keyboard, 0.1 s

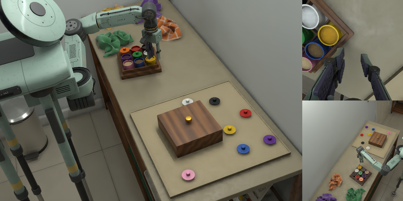R -117 1159 1676, -1 100 0, 82 1 -58, 33. Base. Camera 1290, -8 65 75, 99 12 0

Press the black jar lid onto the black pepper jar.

> d17 f1 s17
